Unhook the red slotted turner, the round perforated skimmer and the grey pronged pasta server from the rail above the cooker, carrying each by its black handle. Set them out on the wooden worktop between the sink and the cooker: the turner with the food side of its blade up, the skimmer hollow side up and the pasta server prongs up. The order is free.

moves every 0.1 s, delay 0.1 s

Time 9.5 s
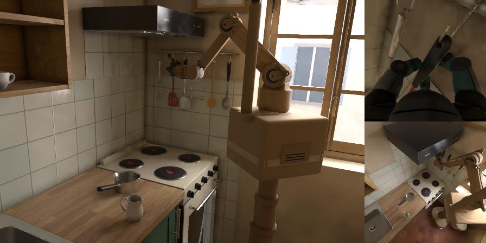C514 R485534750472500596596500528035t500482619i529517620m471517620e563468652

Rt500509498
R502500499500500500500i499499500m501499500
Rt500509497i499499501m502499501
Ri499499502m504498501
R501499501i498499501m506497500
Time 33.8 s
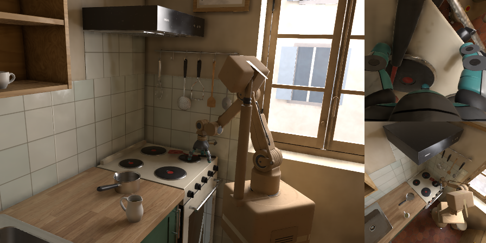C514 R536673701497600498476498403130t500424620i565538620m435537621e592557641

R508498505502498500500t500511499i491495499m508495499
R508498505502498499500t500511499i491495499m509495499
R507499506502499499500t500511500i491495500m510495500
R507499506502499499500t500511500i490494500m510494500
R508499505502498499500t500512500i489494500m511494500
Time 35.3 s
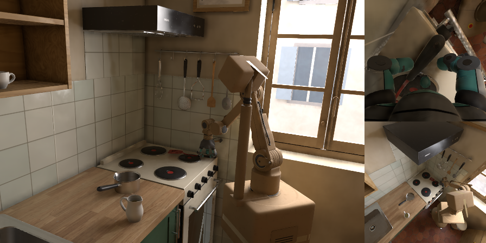C514 R548672710501600508485508401047t500466610i530517610m470517610e596555641

Rt500504499i497498498m503498498
R500500500t500500501i501500501m499500501
Rt500499501
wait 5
R501502500
R501504500
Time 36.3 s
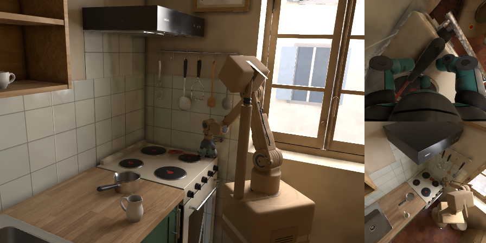C514 R549672710501600508485509401043t500468610i528516609m472516609e596555641

R500506500
R500507499
R500507499
R500505499
R500503500
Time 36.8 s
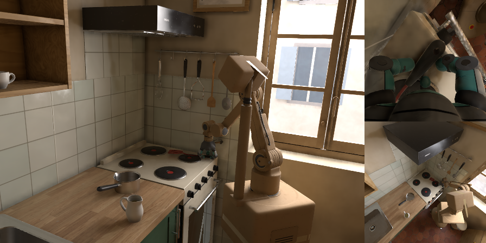C514 R549675710501600508485509401043t500468610i528516609m472516609e595556643

hold
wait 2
Rt500504500i497498500m503498500
Rt500505500i496498500m504498500
Rt500505500m504498500
Rt500502500i496497500m504497500
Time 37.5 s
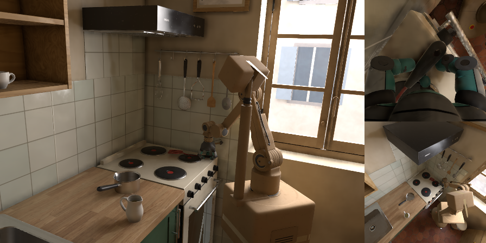C514 R549676710501600508485508401039t500470610i526515610m474515610e595557643

Rt500499500i495497500m504497500
Rm504497500
Rm505497500
Ri500500499m505497500
Rt500501499m506497502
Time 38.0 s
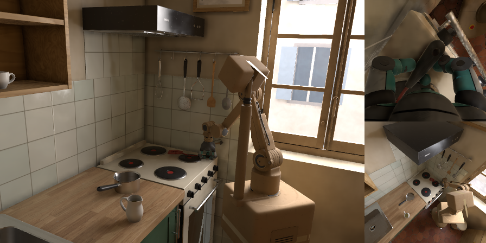C514 R549676710501600508485509402032t500470610i522513610m479512610e595557643

Rt500505497i494497496m504498496
Rt500510494i489494492m508495491
Rt500512491i486492488m511493485
Rt500511492i489493491m510494488
Rt500512492m509494491
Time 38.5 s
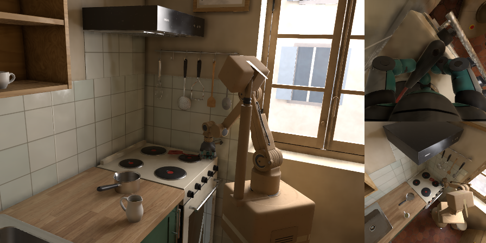C514 R549676710501600508485509401025t500471609i518510607m484509608e595557643

Ri492495494m508495492
Rm508495493
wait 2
Ri493495494m507494492
Ri493495494m507494492
Ri493495494m507494493
Ri493494494m507494493
Ri493494494m507494493
Ri493494494m506494493
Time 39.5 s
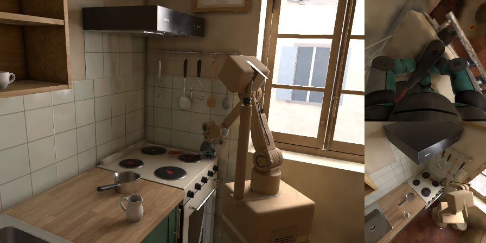C514 R549676710501600508485508401023t500471609i517510607m485509607e594557643

Rt500512491i494494494m506493492
R500498500i494494494m506493492
R500495500i494494494m506493492
R500491499i494494494m506493492
R500488498i494494494m506493492
R499485495i494494494m506493492
R496481491i495494495m506493493
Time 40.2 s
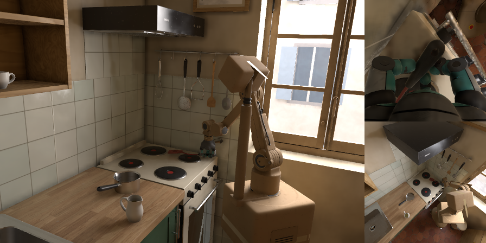C514 R549673710502600508485508401023t500471609i516509607m485509607e596555641

R490479486500501501500i495494495m505492493
R483480483501502503500t500513491i495494495m505492493
R475483481500504506500i495494495m505492493
R467485478499507509500i495494495m505492493
R460487477498509511500i495494495m505492493
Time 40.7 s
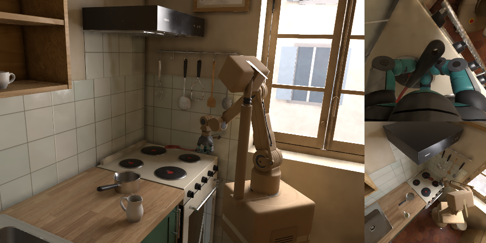C514 R542664703498600509482508402023t500471609i516509607m485509608e599552633

R455489475496510513500i495494495m505492492
R452491475494511515500i496494496m505492493
R452492475493511515500i496494496m505492493
R454493475492511514500i496494496m505492493
R455493475490511514500t500513490i496493495m505492493
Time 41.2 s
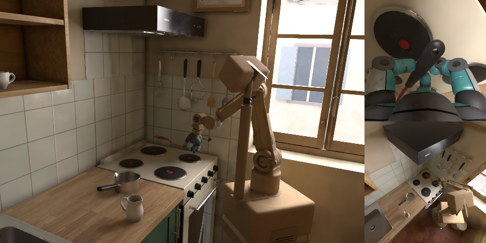C514 R518658691478597505464496407023t500471609i516510607m485509608e598552630

R455493475489511514500i496493496m504492493
R456494476489511514500i496493496m504492493
R457494476489511513500i496493496m504491493
R458493475488511512500i496493495m504491493
R458492474487510512500i496493495m504491493
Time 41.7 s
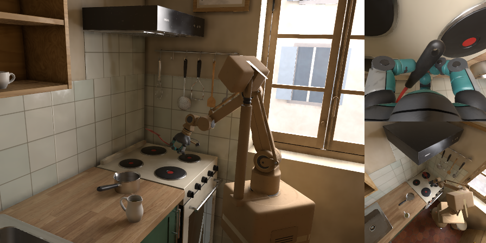C514 R497656680458591496451474417023t500471609i517510607m484509608e592553630

R459492474487510512500i497493496m504491493
R459491473487510512500i497493496m504491493
R459491473487510511500i497493496m504491493
R458490471486509511500i497493496m504491493
R458489470486509512500i497493496m504491493
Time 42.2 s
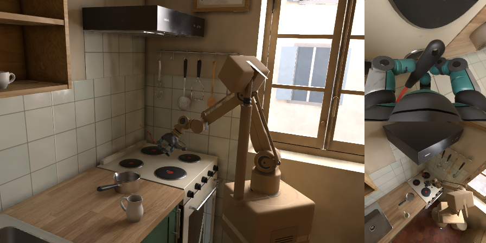C514 R475651667440579487445447435023t500471609i517510607m485509608e585556630

R458489469486509512500i497493497m503491494
R459488468486509511500i497493497m503491494
R458488467486509511500i497493497m503491494
R458487466486509512500t500513490i497493496m503491494
R457487466487509512500i497493496m503491494
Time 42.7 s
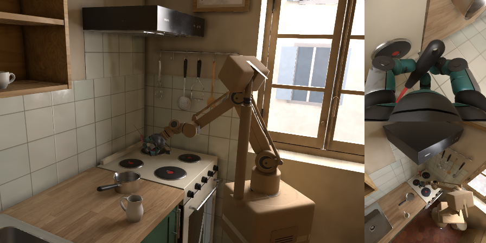C514 R451645650422560481450422462023t500471609i517510608m484509608e577559628

R457487466487509511500i497492496m503491494
R457486466487509511500i498492496m503491494
R457485467487510512500i498492496m503491494
R457485468487510513500i498492496m503491494
R457485469487509513500i498492496m503491494
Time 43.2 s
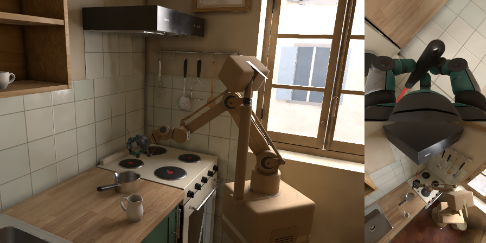C514 R430639635410541482461409486023t500471609i517510607m485509608e566565623

R458485470487509512500i498492496m503491494
R458485472487509512500i498492496m503491494
R459485472487509512500i498492496m503491494
R460485473487508513500i498492496m503492494
R462486473487508513500i498492496m503492494
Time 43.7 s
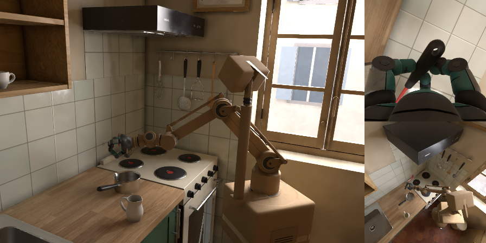C514 R405630619402516492483403516023t500471609i517510607m485509607e553575616

R463488474487508513500i498492496m503492494
R465490472486507512500i498492497m503492495
R468493471485506512500i498492497m503492495
R471498471485505512500i498492497m503492495
R474503471485505511500t500513489i498491496m503492495
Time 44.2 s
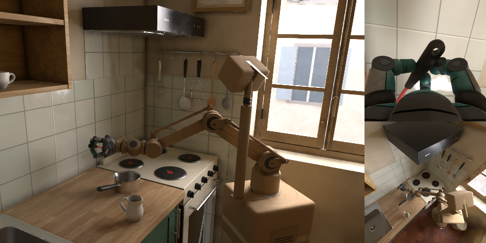C514 R388625608400496503505407537023t500471609i517510607m484509607e541591608

R479509475487503509500i498491496m503492495
R486515484491502506500i498491496m503492495
R492517493495501503500i498491496m503492495
R496516498i498491496m503492495
R498513500i498491496m503492495
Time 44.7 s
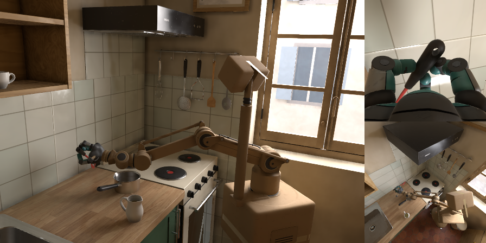C514 R376630596402482511522420555023t500471608i517510608m484509607e532610602

R499510501i498491496m503492495
R499506501i498491496m503492495
Ri498491496m503492495
Ri498491496m503492495
R501500500i498491496m503492495
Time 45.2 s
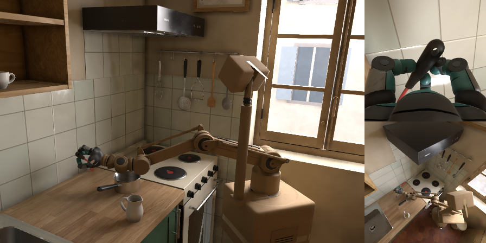C514 R375634596402481511522419555023t500471608i517510608m484509607e531615602

Ri498491496m503492495
Rt500507495i498497498m502497497
Rt500501500i499500500m501500500
Rt500499500i501500500m499500500
hold
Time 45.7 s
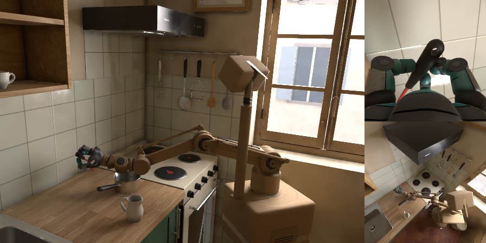C514 R375634596402481511522419555024t500470609i517510608m484509608e531614602

Rt500500499i501501500m499501500
Rt500500499i502501500m498501500
Rt500496501i506503500m494503500
Rt500494503i511507501m489507501
Rt500494503i509505501m486508501
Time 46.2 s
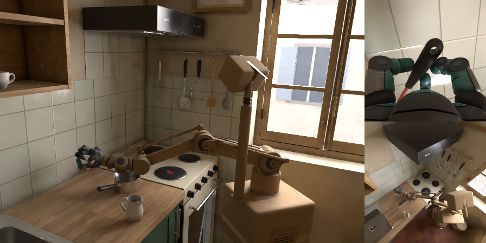C514 R375634596402481511522420555029t500467609i519511608m482510608e531614602

Rt500495503i507504502m491505502
Rm496502501
Rt500498501
hold
Rt500501499
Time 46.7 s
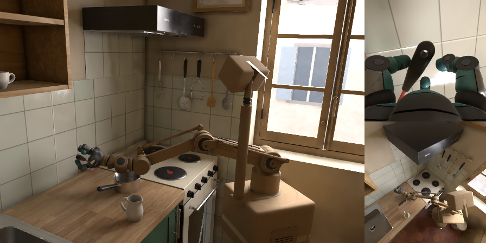C514 R375634596402481511522420556049t500460613i528516609m471517609e531614602

Rt500502499
Rt500503499
hold
Rt500502499
hold
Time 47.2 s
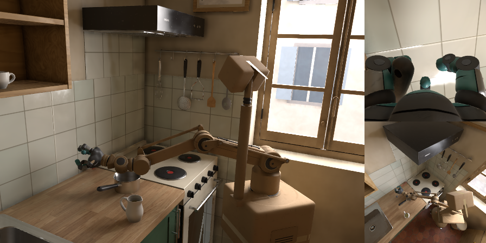C514 R375634596402481511522420555048t500462612i528516609m472516609e531614602

hold
hold
hold
hold
hold
